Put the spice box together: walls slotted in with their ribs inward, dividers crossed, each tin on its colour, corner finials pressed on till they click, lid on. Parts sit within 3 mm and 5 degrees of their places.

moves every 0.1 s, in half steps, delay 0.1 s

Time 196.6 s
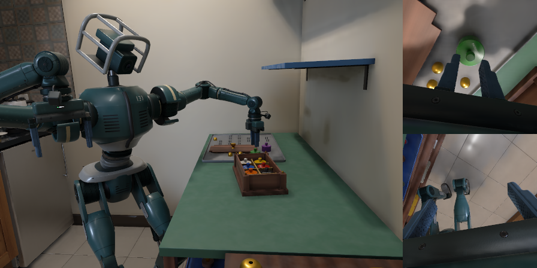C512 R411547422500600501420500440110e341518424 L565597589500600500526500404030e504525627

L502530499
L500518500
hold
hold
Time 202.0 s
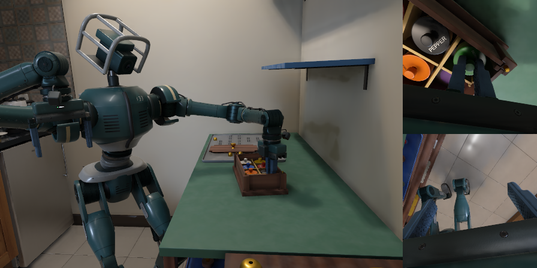C512 R411547421500600501420500440110e341518424 L562599491499600500540500408019e539549562

hold
hold
hold
L499482498
L500464500
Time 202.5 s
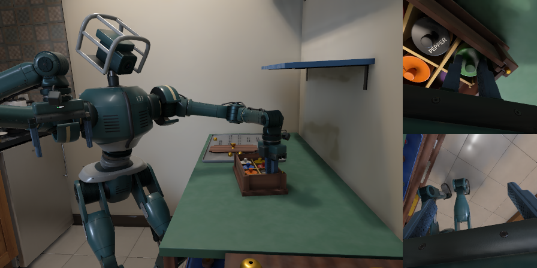C512 R411547421500600501420500440110e341518424 L562598491499600500540500408023e539548562

L501452508500498500500
L505448522500494500500e504472518
L510464551500488500500e501480544
L516488585503480501503e496488573
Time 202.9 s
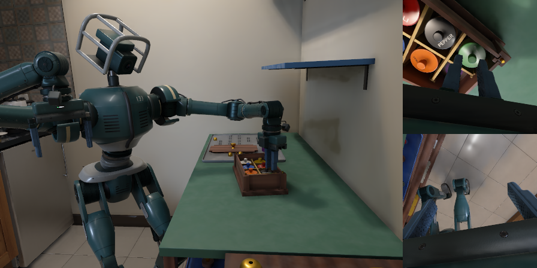C512 R411547421500600501420500440110e341518424 L562588495500600499543499410023e539544567

L522500609501474502500
L525498618500472500500
L525498620500472500500
L525498620500470500500
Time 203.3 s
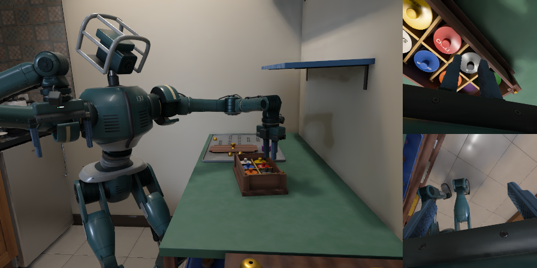C512 R411547422500600501420500440110e341518424 L567587519499600500560500420026e535540589

L525498620502470499500
L523500621502470499504
L523504621500472500500
L524510622500472500500
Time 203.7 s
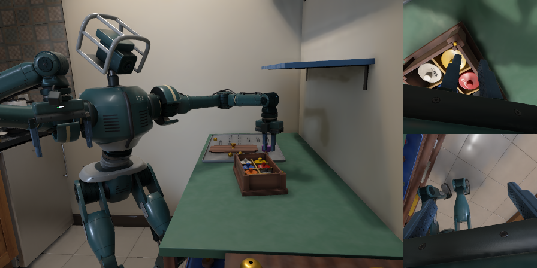C512 R411547421500600501420500440110e341518424 L572587546500600500577500436030e526534607

L524512622500470500500
L525512620502470499500
L525514620502472499500e463482537
L523514621500472500500e468492531
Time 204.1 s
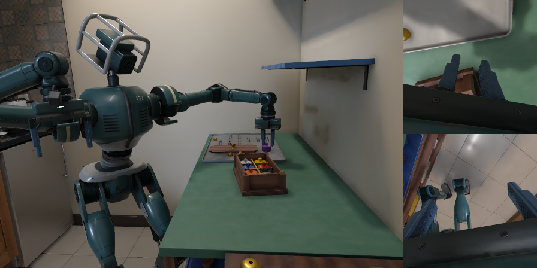C512 R411547421500600501420500440110e341518424 L577590573500600500589500455030e516528618

L523514621500470500500e474488523
L523512619502472499500e483488514
L521512613502474499500e488496510
L520512603502476499500
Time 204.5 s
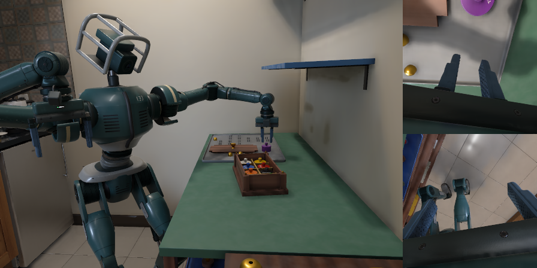C512 R411547422500600501420500440110e341518424 L582593599500600500597500475030e512526622

L515508575500482500500
L510506545500488500500
L504502520
L502500506
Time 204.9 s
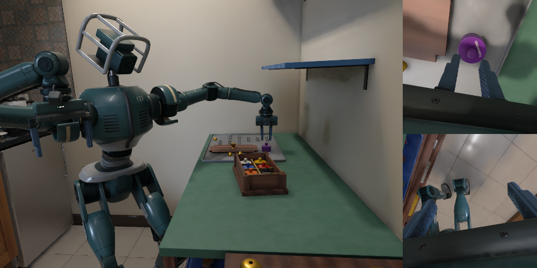C512 R411547421500600501420500440110e341518424 L585595614500600500599500488030e512527621

L500500500502500499500
hold
hold
L502514499
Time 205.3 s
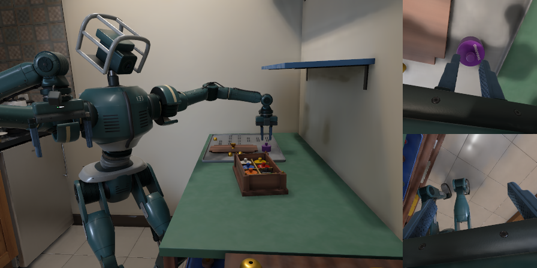C512 R411547421500600501420500440110e341518424 L585595614500600500599500488030e512527621

L502528499498500501500
L502532499
L502528499
L500518500
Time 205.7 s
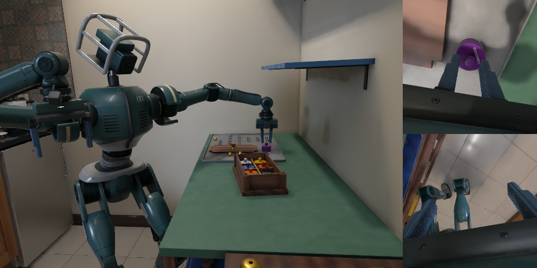C512 R411547422500600501420500440110e341518424 L586600614500600499599500488030e514528620

hold
hold
L500500500500500500479
hold
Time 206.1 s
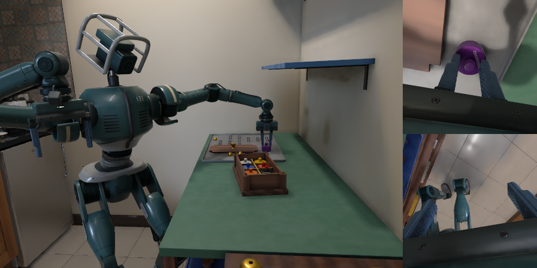C512 R411547422500600501420500440110e341518424 L586602614500600500599500488030e514528620

hold
hold
hold
hold
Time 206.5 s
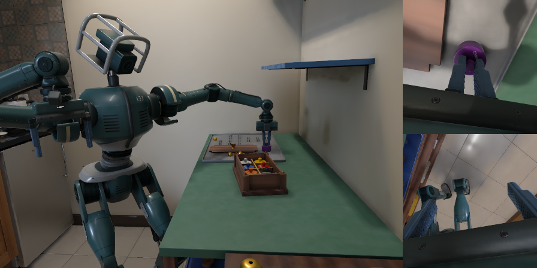C512 R411547422500600501420500440110e341518424 L586602614500600500599500488013e514528620

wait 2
L499484498
L498468492
L490462469
L481462439500498500500
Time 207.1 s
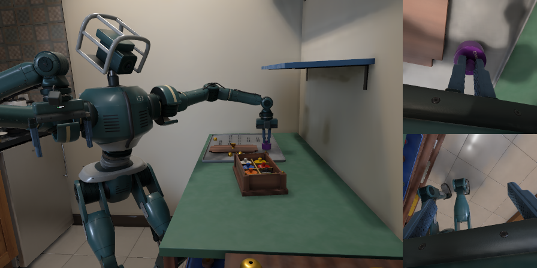C512 R411547422500600501420500440110e341518424 L585596611500600499599500488013e512527621

L473464414500496500500
L466464398500496500500
L463464390
L463464390498496501500
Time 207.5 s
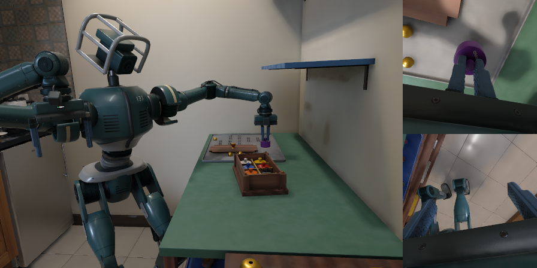C512 R411547422500600501420500440110e341518424 L578588589500600500599500490013e511525622

L463466390
L465466389498496501500
L465468389
L463470390501496502500
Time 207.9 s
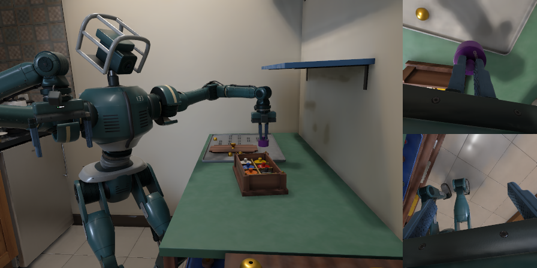C512 R411547421500600501420500440110e341518424 L570581565500600500600500493013e516527618

L462482386501496502500
L463494384498496501500
L462502386498496501500
L462502386500496500500
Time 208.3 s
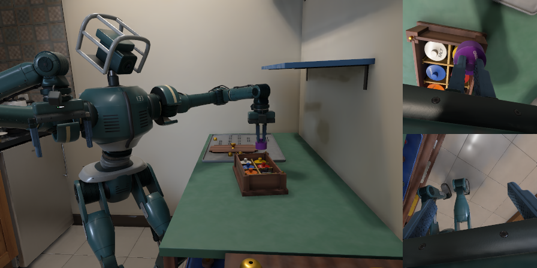C512 R411547422500600501420500440110e341518424 L562578540500600500600500496013e527534605

L461502384500496500500e547534416
L462504386500496500500e541526410
L462504386500496500500
L462504386498496501500
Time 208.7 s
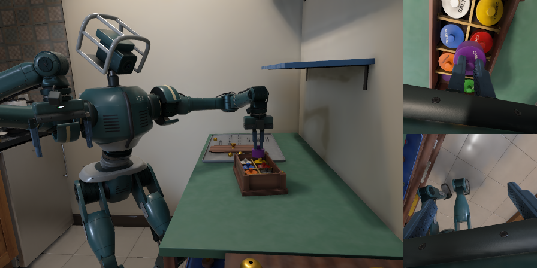C512 R411547422500600501420500440110e341518424 L553579514500600500600500499013e536541585

L464504392498496501500
L467504403
L476502430500498500500
L485500459
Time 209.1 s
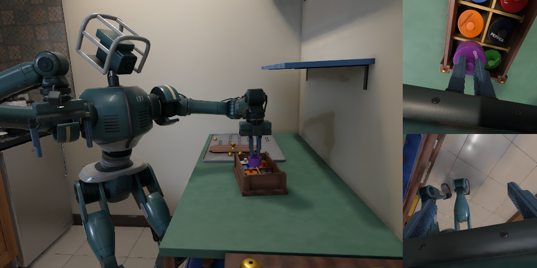C512 R411547421500600501420500440110e341518424 L547580494500600500600500501013e539545565

L494500481
hold
hold
hold
hold
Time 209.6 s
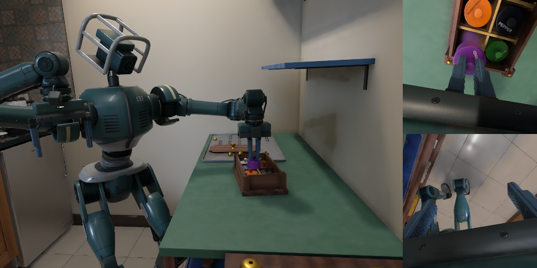C512 R411547422500600501420500440110e341518424 L546580491500600500600500501013e539545563

L498510501
L498522501499500498500
L499534503
L501540502
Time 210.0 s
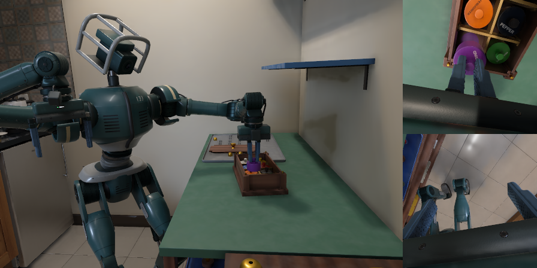C512 R411547421500600501420500440110e341518424 L546584491500600500600500501013e539547564

L500544500
L500546500
L500546500
L500540500
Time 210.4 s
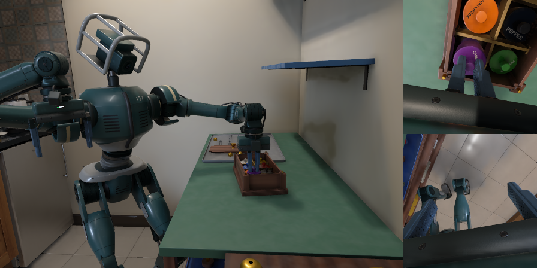C512 R411547421500600501420500440110e341518424 L546594491500600500600500502013e539550565

L500528500
L500516500
L500508500
hold
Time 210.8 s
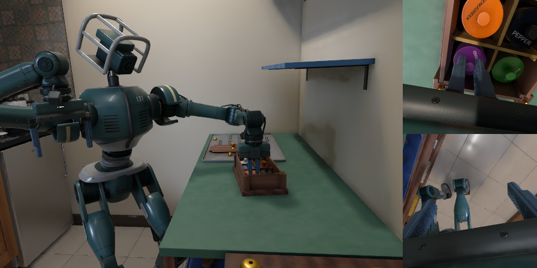C512 R411547422500600501420500440110e341518424 L546598491500600500600500502013e538552565

hold
L500500500
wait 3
L500500500500500500510
hold
hold
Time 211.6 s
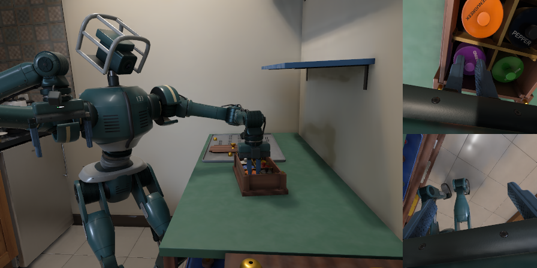C512 R411547421500600501420500440110e341518424 L546598491500600500600500502023e538552565

hold
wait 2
L500486500
L499470503
L501454508
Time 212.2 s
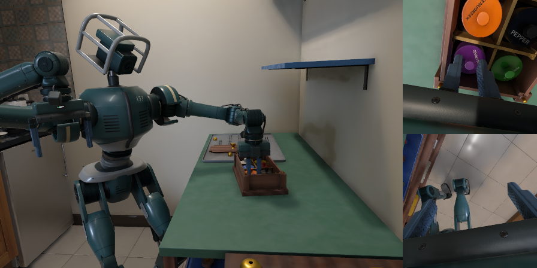C512 R411547421500600501420500440110e341518424 L545595491500600499600500501023e538551566

L500448521500500500503
L501464550501502502500
L503488581501504502503
L504500606501504502500
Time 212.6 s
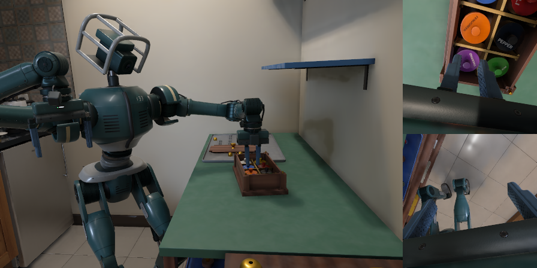C512 R411547421500600501420500440110e341518424 L546588502500600500600500500028e538547576

L504500618500504500503
L504498620500504500500
L504498620500504500500
L505498622500504500500
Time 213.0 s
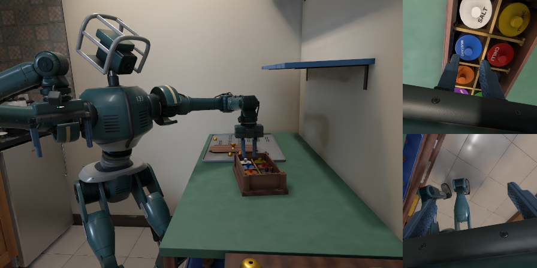C512 R411547422500600501420500440110e341518424 L546587529500600499600500497031e529537602

L503500623501506502504
L505510622e421438584
L504520620502504499500e421450569
L504526620502504499500
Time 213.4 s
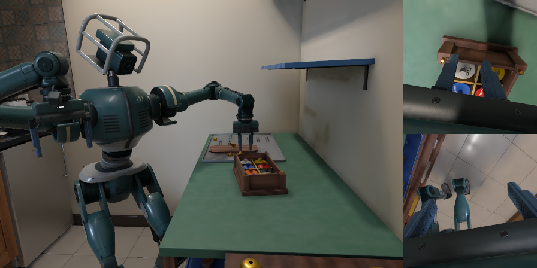C512 R411547421500600501420500440110e341518424 L547590556500600500600500493035e512523621

L504530618500504500500
L504532618502504499500
L503530616502504499500
L504530612500504500500e446486523
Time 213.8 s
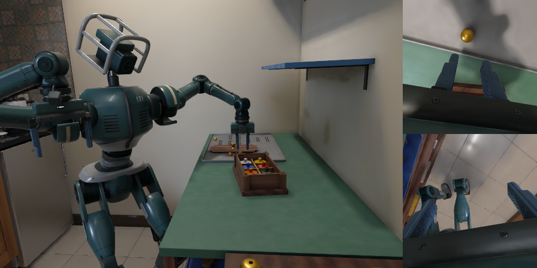C512 R411547421500600501420500440110e341518424 L548597582500600500600500490035e496515629

L503528602500504500500e454498521
L503520575502504499500
L502510546
L500504521
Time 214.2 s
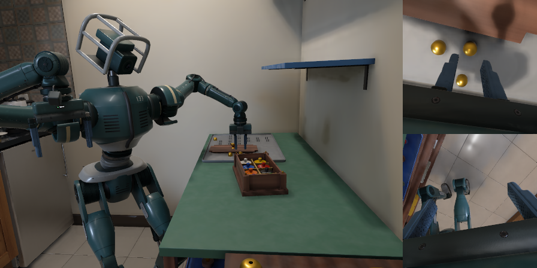C512 R411547422500600501420500440110e341518424 L548601598500600500599500488035e489515632

hold
hold
hold
L499508498
L499518498
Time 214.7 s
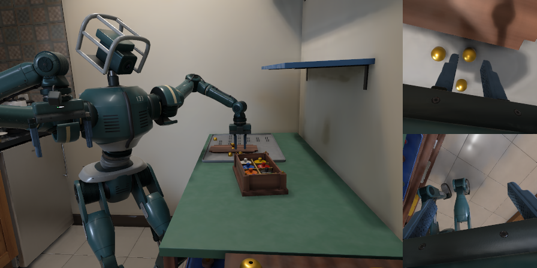C512 R411547421500600501420500440110e341518424 L548601599500600500599500488035e489515632

L499528498
L500532500500502500500
L500530500
L500520500
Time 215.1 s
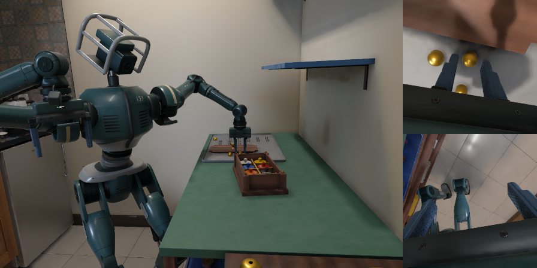C512 R411547422500600501420500440110e341518424 L548608599500600500599500487035e492516632

L500510500
hold
hold
L500500500500500500465
hold
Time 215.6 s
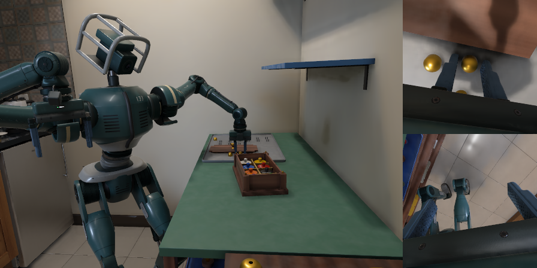C512 R411547422500600501420500440110e341518424 L548610599500600500599500487035e492516631

hold
hold
hold
hold
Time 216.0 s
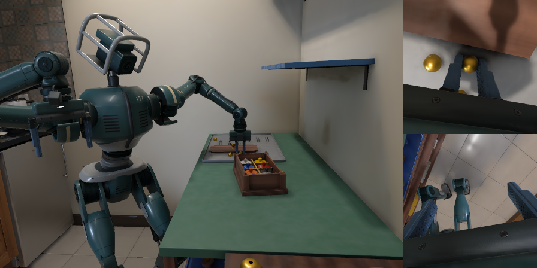C512 R411547422500600501420500440110e341518424 L548610599500600500599500487022e492516631

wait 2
L499484498
L501468489
L506460460500498500500
L513460429
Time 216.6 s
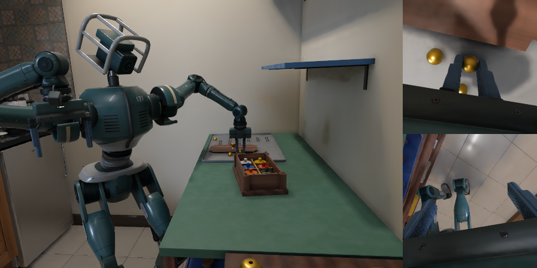C512 R411547422500600501420500440110e341518424 L548604595500600500599500488022e492515631

L518460404501496502500
L522460390
L522458384500496500500e568536468
L520460383497496499500
